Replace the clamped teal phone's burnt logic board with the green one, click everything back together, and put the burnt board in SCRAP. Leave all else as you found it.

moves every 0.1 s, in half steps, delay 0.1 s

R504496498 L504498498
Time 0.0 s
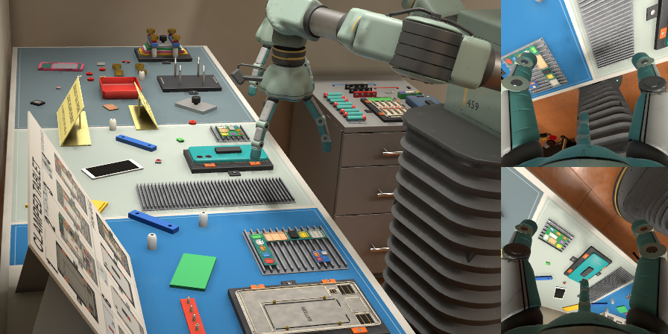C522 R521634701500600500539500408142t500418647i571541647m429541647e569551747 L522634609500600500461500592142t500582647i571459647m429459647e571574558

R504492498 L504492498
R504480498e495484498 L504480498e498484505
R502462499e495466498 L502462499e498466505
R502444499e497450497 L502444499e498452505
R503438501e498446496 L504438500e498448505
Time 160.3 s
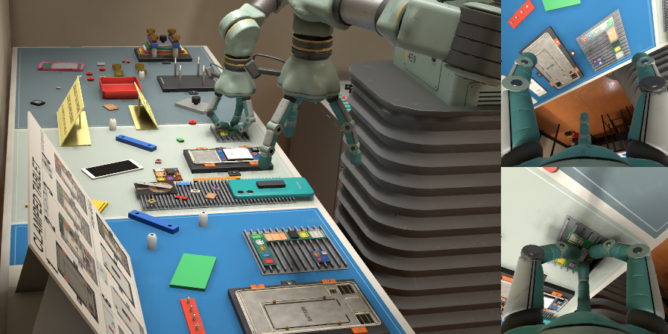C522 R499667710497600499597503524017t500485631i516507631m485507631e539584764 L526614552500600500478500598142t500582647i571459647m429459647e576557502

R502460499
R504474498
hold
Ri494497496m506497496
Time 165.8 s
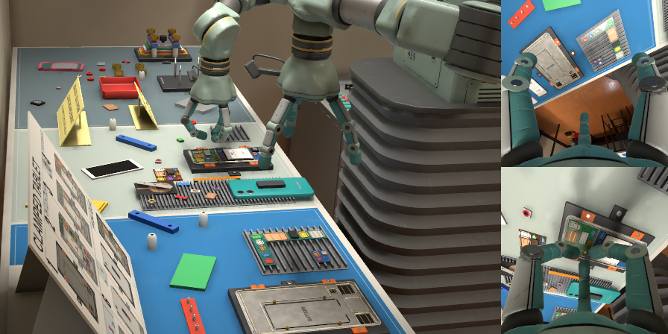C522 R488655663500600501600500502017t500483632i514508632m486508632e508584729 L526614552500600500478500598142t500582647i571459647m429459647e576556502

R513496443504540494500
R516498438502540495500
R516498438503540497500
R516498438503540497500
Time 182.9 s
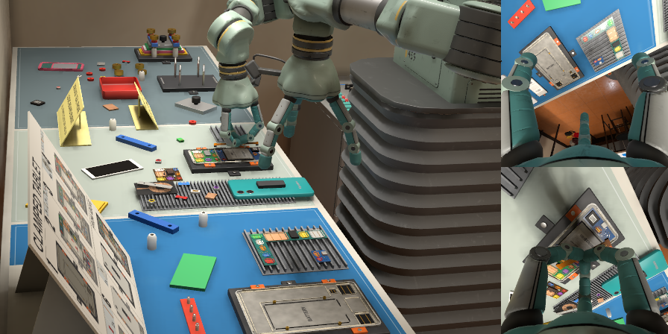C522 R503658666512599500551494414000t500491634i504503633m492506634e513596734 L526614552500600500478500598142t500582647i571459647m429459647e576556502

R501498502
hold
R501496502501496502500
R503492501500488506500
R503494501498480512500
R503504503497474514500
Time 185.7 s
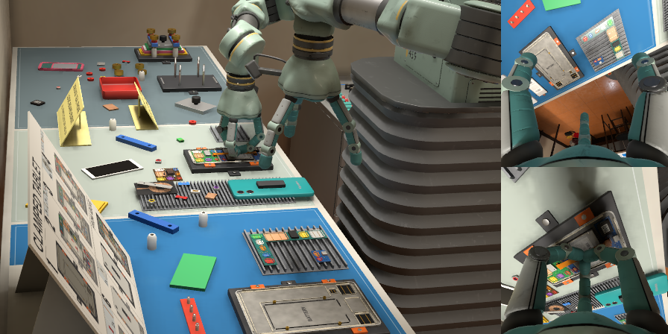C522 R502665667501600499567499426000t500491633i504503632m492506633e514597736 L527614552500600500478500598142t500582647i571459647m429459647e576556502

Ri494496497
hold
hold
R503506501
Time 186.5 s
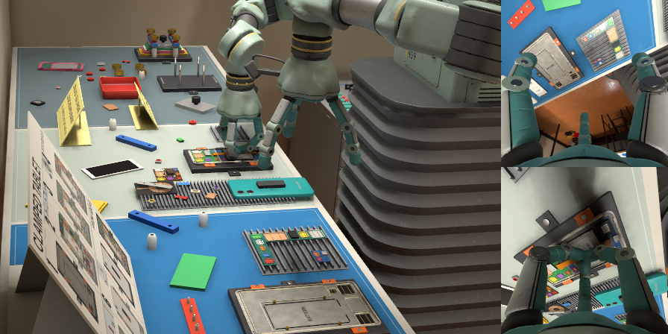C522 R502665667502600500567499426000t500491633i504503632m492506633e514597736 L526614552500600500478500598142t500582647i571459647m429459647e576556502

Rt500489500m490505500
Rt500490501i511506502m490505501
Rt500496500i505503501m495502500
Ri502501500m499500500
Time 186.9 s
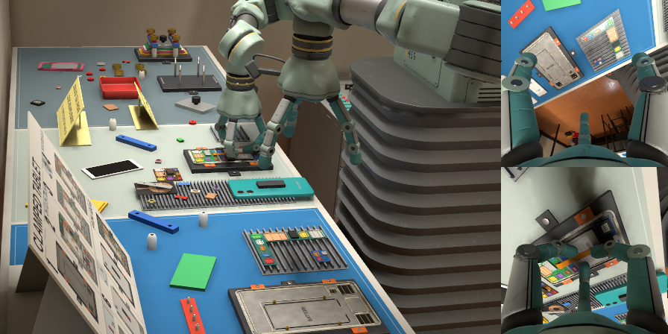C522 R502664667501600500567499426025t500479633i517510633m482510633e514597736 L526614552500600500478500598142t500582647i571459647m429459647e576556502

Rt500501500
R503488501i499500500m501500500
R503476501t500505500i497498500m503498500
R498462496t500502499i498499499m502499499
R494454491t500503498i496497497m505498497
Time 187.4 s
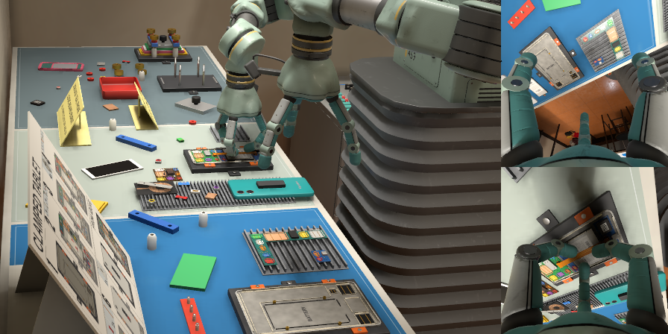C522 R502663667502600500567499426024t500480632i517510632m483510632e514596736 L526614552500600500478500598142t500582647i571459647m429459647e576556502

R486456476500502500500t500499500i499500500m501500500
R476464458t500501500i497498499m502499499
R463480435500504500500t500503499i496498498m503498498
R449490417t500500501i500500501m500500501
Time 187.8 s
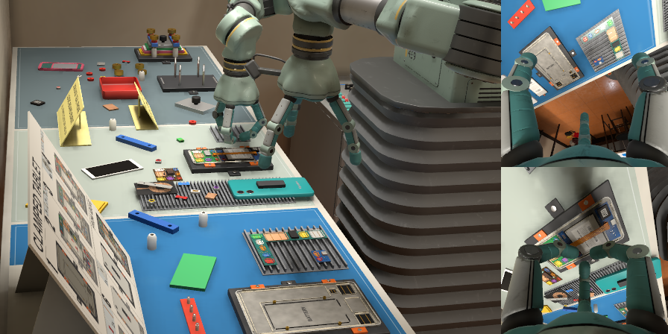C522 R500656663501600500566499425019t500482632i514509631m485509631e511592732 L526614552500600500478500598142t500582647i571459647m429459647e576556502

R442496405501504502500t500501500i499499500m502499500
R440496399t500499501i501501502m499501502
R440498399t500502499i498499499m502499499
R441498403499502503500t500501500i500500501m500500501
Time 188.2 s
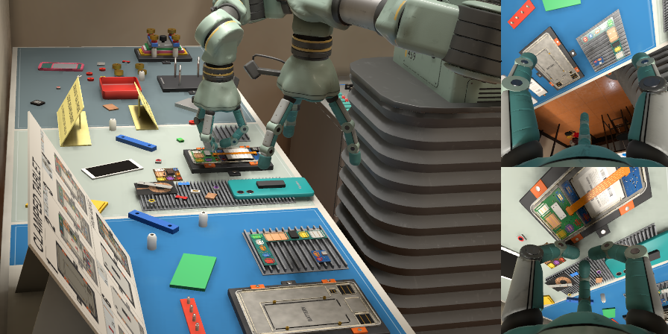C522 R489655647501600500565499424015t500483632i513507631m487508631e504592715 L526614552500600500478500598142t500582647i571459647m429459647e576556502

R450498419t500500501i501500501m499500501
R461496436499504503500
R475498459
R486498476
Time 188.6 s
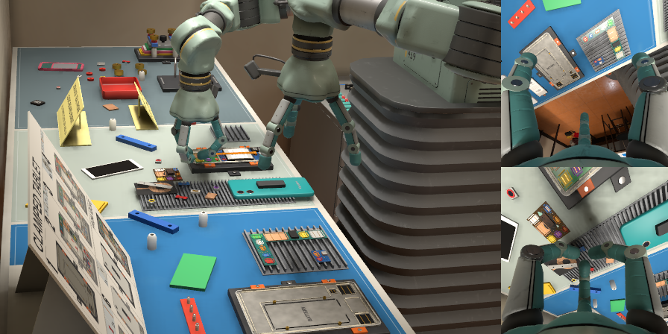C522 R480655631501600500564500423015t500484632i513507632m487508632e500592698 L526614551500600500478500598142t500582647i571459647m429459647e576556502

R494502490499502503500
R499506498
hold
R502502504500500500500
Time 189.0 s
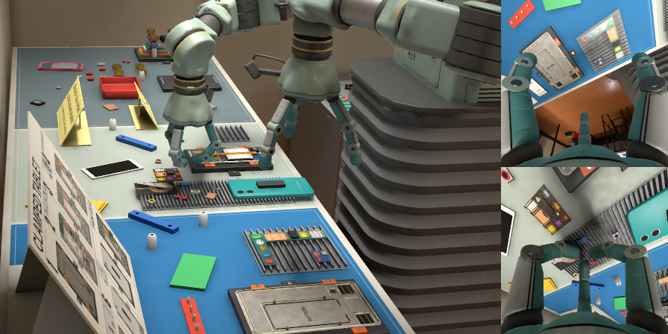C522 R477655627500600500562500422016t500484633i513508632m486508632e500592694 L526614551500600500478500598142t500582647i571459647m429459647e576556502

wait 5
R503498503
hold
hold
hold
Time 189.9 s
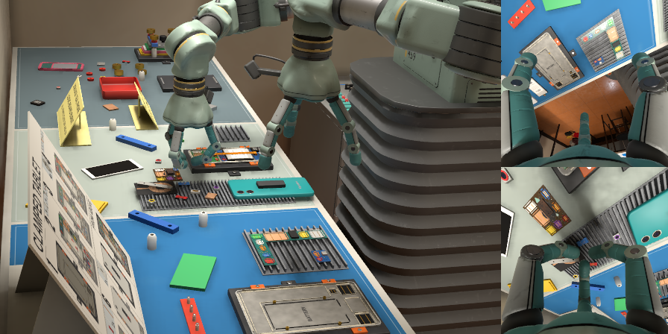C522 R477656628500600500562500422016t500484633i513508632m486508632e500592694 L526614551500600500478500598142t500582647i571459647m429459647e576556502

R503514503500498500500
R503530503500496500500
R503544503500496500500
R502544504500496500500
R502536504
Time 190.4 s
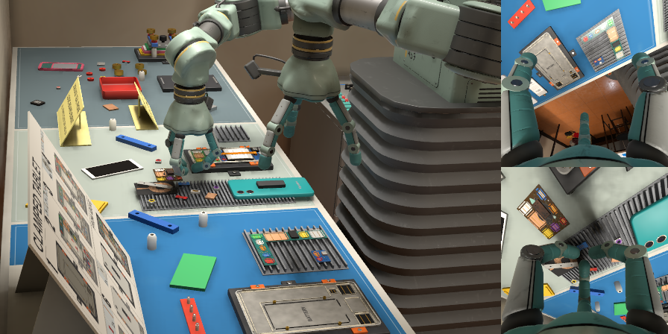C522 R478661628500600500564500423016t500484633i513508632m486508632e500595694 L526614551500600500478500598142t500582647i571459647m429459647e576556502

R503524503
R503510501
hold
hold
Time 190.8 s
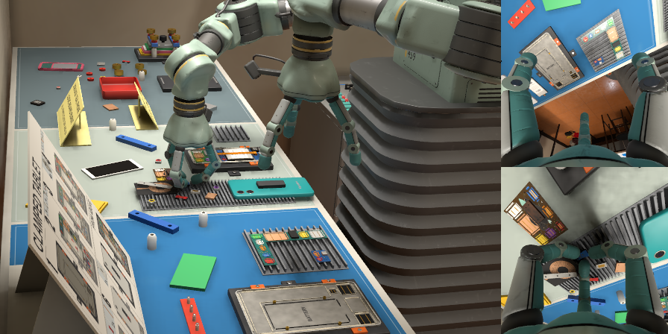C522 R478666628500600500565500424016t500484633i513508632m486508632e501598694 L526614551500600500478500598142t500582647i571459647m429459647e576556502

Rt500504500i497498500m503498500
Rt500505500i496498500m504498500
Rt500505500i496498500
Rt500499500i496498500m500500501
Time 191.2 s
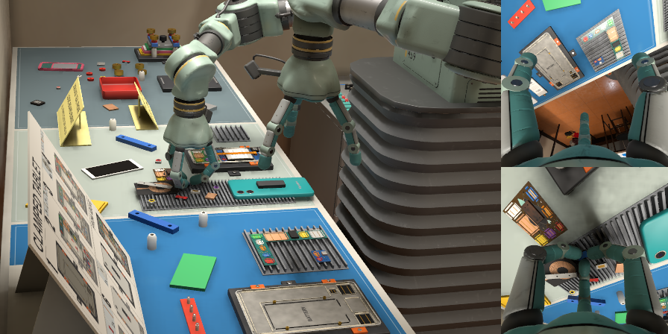C522 R478666628500600500565500424011t500487633i511506632m488507633e501598694 L526614551500600500478500598142t500582647i571459647m429459647e576556502

Rt500499500i496498501m499500500
Ri496498500
Ri495497500
Rt500502499i498499498m503498498
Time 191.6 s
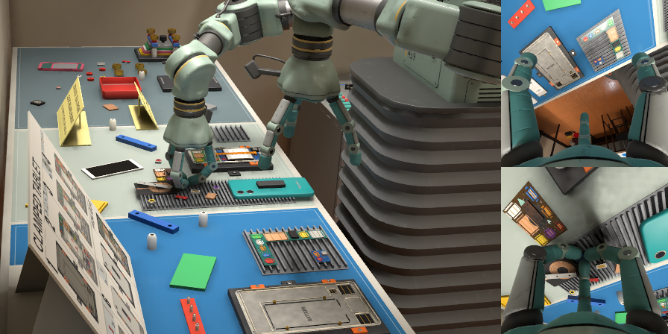C522 R478666628500600500565500424008t500487633i507504633m488507633e501598694 L526614551500600500478500598142t500582647i571459647m429459647e576556502

Rt500504497i497498496m506496496
Rt500503500i499499500m502499500
Rt500502499i497498499m502498499
Rt500504497i494497496m505496496
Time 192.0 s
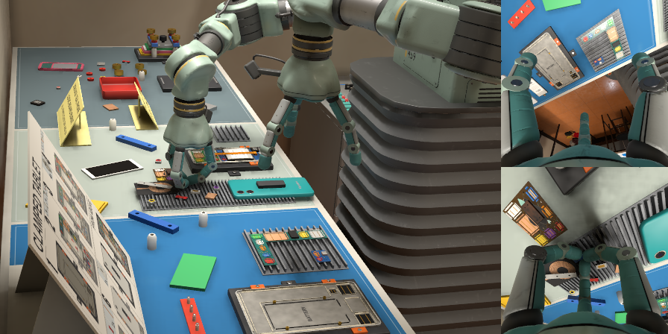C522 R478666628500600500565500424006t500487633i505503632m489507633e501598694 L526614551500600500478500598142t500582647i571459647m429459647e576556502

Rt500505496i492496494m507495494
hold
hold
R501490502
R501482502m508496494
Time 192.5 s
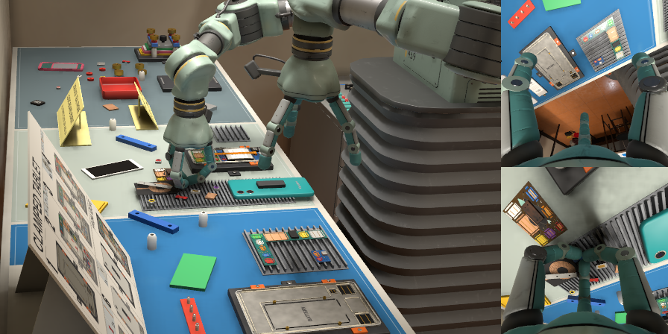C522 R478666628500600500565500424005t500487633i505503632m488507633e501598694 L526614551500600500478500598142t500582647i571459647m429459647e576556502

R501468502
R503462503
R503470501
hold
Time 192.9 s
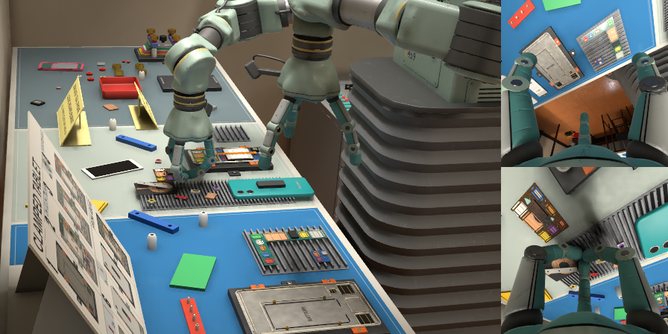C522 R478662628500600500565500424005t500487633i505503632m488507633e501596694 L526614551500600500478500598142t500582647i571459647m429459647e576556502

R502496504
hold
hold
hold
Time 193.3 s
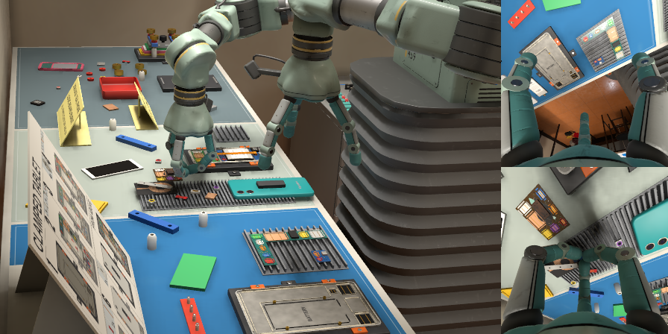C522 R478661628500600500565500424005t500487633i505503632m488507633e500595694 L526614551500600500478500598142t500582647i571459647m429459647e576556502

R502492504
R503486507500498500500
R509484522
R516488539498498501500
R524492566498498501500
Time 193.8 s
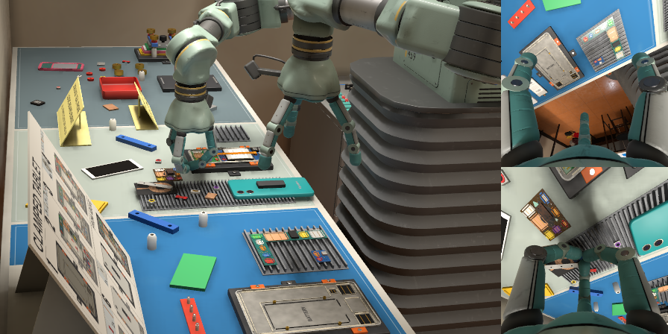C522 R478659630500600501565500424005t500487633i505503632m488507633e500594696 L526614551500600500478500598142t500582647i571459647m429459647e576556502

R531496587500496500500
R538496605
R542498615
R543498616500498500500
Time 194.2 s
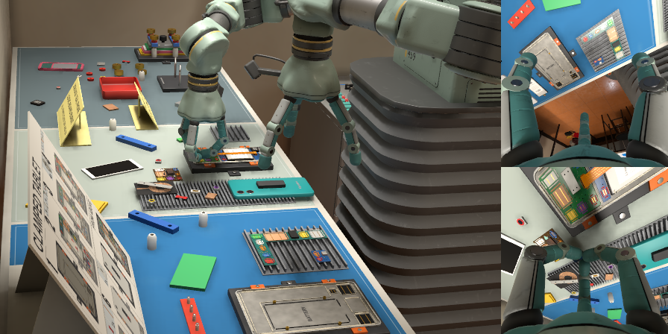C522 R484658645500600500567500425005t500487633i505503632m488507633e503593710 L526614551500600500478500598142t500582647i571459647m429459647e576556502

R541498613
R537498597499496498500
R530498580
R522504554
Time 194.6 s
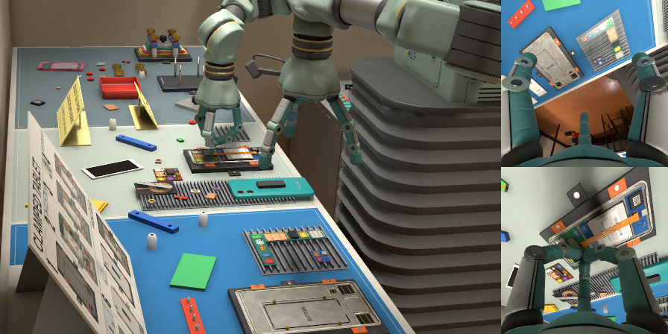C522 R491658665500600500568500426005t500487633i505503632m488507633e510593730 L526614552500600500478500598142t500582647i571459647m429459647e576556502

R513510532500498500500
R506518515
R504520505502498499500i493496495
R503516501
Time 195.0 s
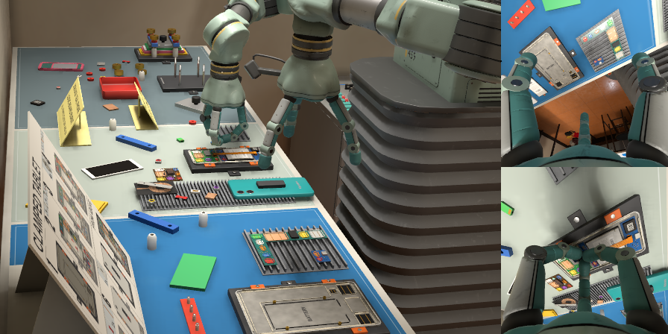C522 R493661671500600500569500427005t500487633i505503632m488507633e514593737 L526614552500600500478500598142t500582647i571459647m429459647e576556502

hold
hold
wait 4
R501496497
hold
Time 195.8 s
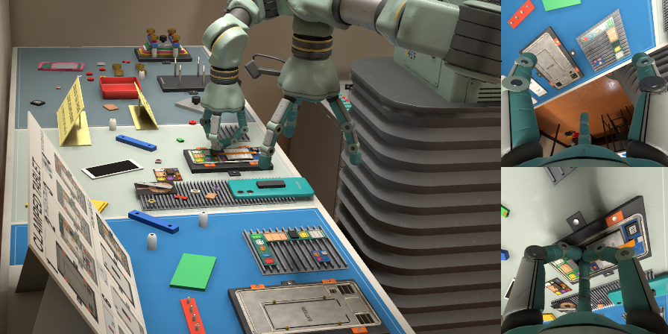C522 R493663671500600500569500427005t500487633i505503633m488507633e514594737 L526614552500600500478500598142t500582647i571459647m429459647e576556502

hold
hold
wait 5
R501504502498500501500
R502508504
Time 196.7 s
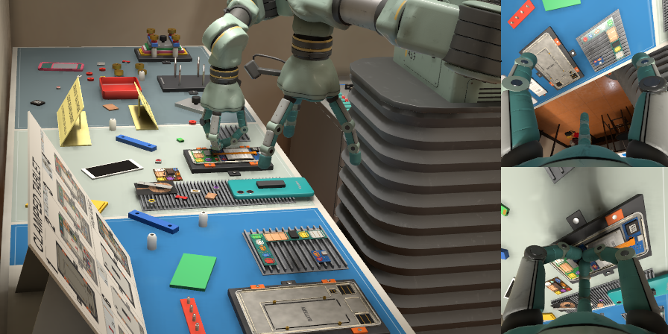C522 R493662670500600500569500428005t500487633i505503633m488507633e514594737 L526614552500600500478500598142t500582647i571459647m429459647e576556502

R502510504
R503508501t500504497i495497496m507497495
R503504501t500501499i498499499m502499498
R502500499501500502500t500499500i501500500m499500500
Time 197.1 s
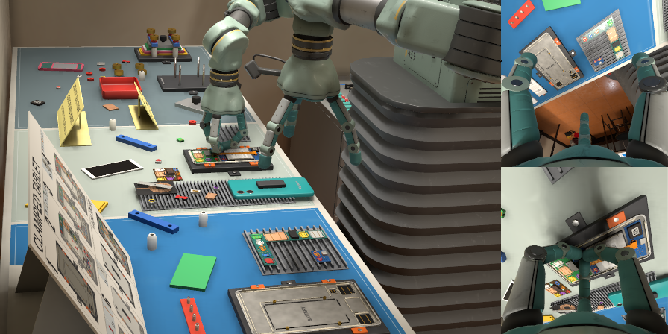C522 R493664670500600499569499428005t500487633i505503633m488507633e515595737 L526614552500600500478500598142t500582647i571459647m429459647e576556502

Rt500497500i502501500m498501500
Rt500496500i503502500m496502500
Rt500495500i504503500m495503500
Rt500496500i511506500m495503500
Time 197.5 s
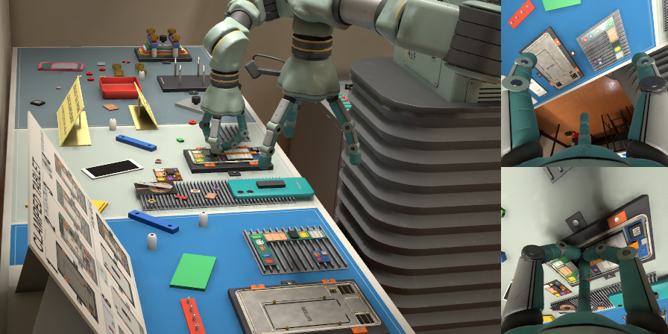C522 R493665670500600500569500428011t500484633i507504632m486508633e515595737 L526614552500600500478500598142t500582647i571459647m429459647e576556502

Ri510506500m497502500
Ri507504500m498501500
R501498502
hold
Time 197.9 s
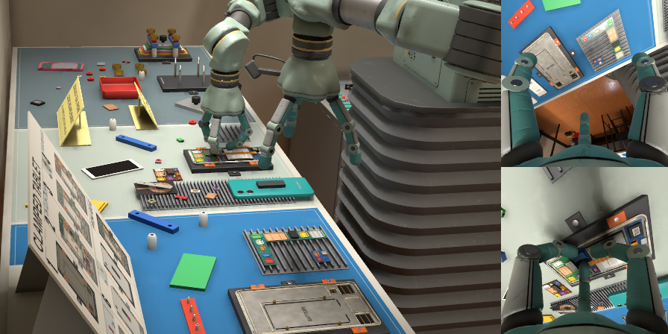C522 R493664670500600500569500428023t500481633i516509632m483510632e515595737 L526614552500600500478500598142t500582647i571459647m429459647e576556502

R493492499
R485486495
R486486493t500506500i496498500m504498500
R494492496
Ri496498500m504498500
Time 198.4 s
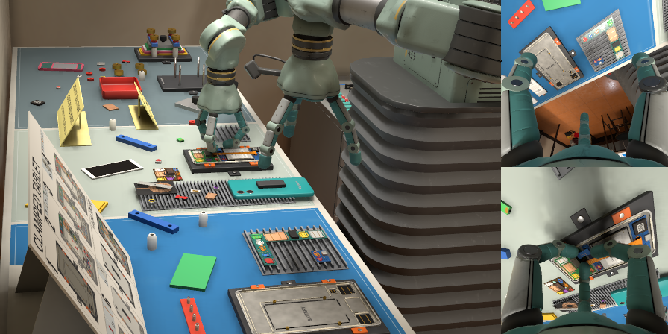C522 R491663670500600500569500427022t500482633i516509632m483510632e514595736 L526614552500600500478500598142t500582647i571459647m429459647e576556502

Rt500504500i496497500m504498500
Rt500504500i496497500m504498500
Ri496498500m504497500
Rt500500499i499500500m500499500
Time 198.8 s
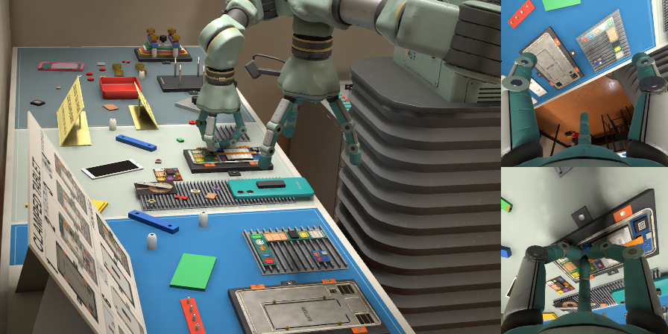C522 R491663670500600500569500428009t500489633i511506633m488507632e514594736 L526614552500600500478500598142t500582647i571459647m429459647e576556502

Rt500502498i497498498m503498498
R503502501t500501500i499499500m502499500
R503506501t500502500i498498499m503499499
R503510501t500503498i496498497m504498497
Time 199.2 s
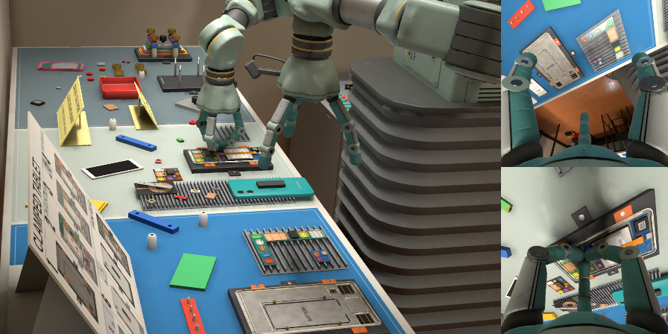C522 R491663670500600500569500428003t500491632i508504632m491505632e514595736 L526614552500600500478500598142t500582647i571459647m429459647e576556502

R503512503t500500501i500500501m501500501
R503512503t500499501i501501501
R504512505m499500502
R504516505t500498502i501501502
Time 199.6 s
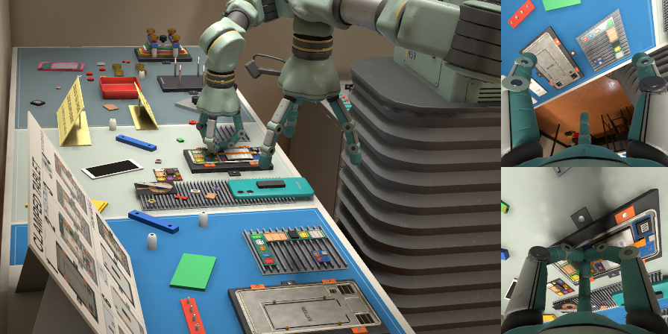C522 R491665670499600500569500428001t500492631i507504631m493504631e514595736 L526614552500600500478500598142t500582647i571459647m429459647e576556502

hold
Ri502501503m499501502
Rt500498503
Rt500497503
Ri503502504m498501503
hold
Rt500497503
R503506503t500496504
R501496502i504502505m498501504
R500484500t500488504i511507505m490506504
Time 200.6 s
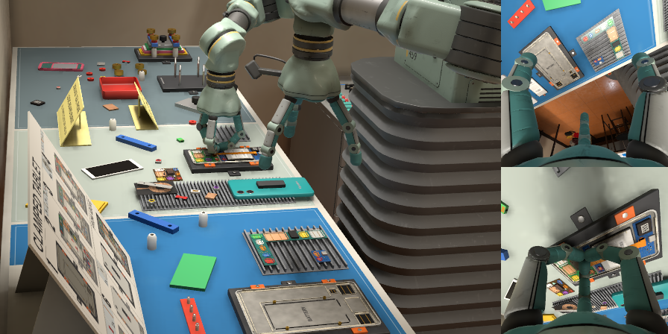C522 R491665670499600500569500428001t500492631i507504631m493504632e514596736 L526614551500600500478500598142t500582647i571459647m429459647e576556502

R500476500t500487503i512507504m489506503
R501466497500502500500t500492500i508505501m493504500
R501456493500508500500t500501498i500500498m500500498
R498454479500516500500t500505498i496498497m503498498
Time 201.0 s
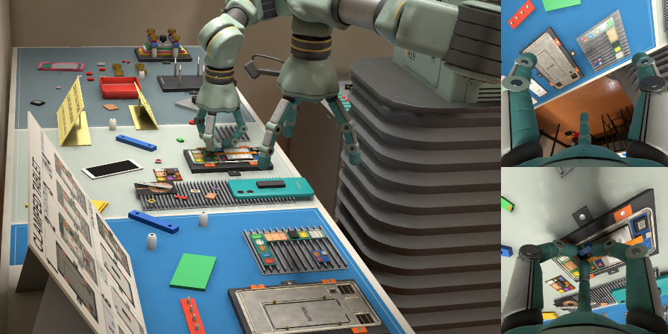C522 R491662670500600500569500427024t500479635i517510636m483509635e513594736 L526614552500600500478500598142t500582647i571459647m429459647e576556502

R493464457500518500500
R486476432500520500500t500502499m502499499
R480488409500520500500i499499499
R478494392500520500500
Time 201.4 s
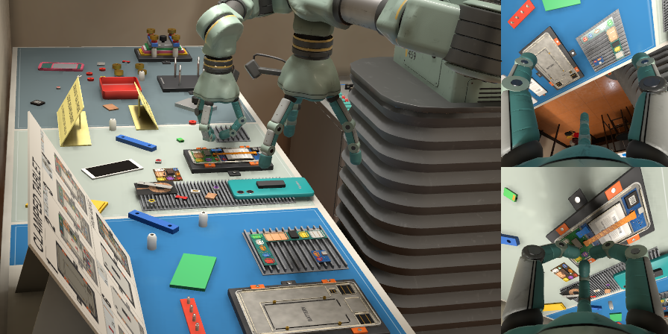C522 R489655663500600500561500421016t500484633i514508633m486508633e510592730 L526614552500600500478500598142t500582647i571459647m429459647e576556502

R477498384500520500500
R477498380500520500500
R475498379498520501500
R475496381499520503500
